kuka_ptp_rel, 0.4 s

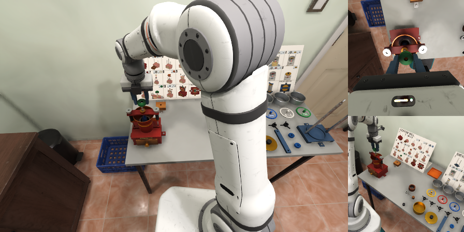R joints -40 20 100 0 60 32, 450 330 259, 0 0 -100, 14 -99 0, 37. Torso joints 485. Base. Camera 0 157 731, 63 5 -78, 8 -100 0

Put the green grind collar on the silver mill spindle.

PTP_REL {A1 -0.27, A2 0.33, A3 -0.42, A4 -0.01, A5 0.11, A6 0.28}
GRIP(26.8)
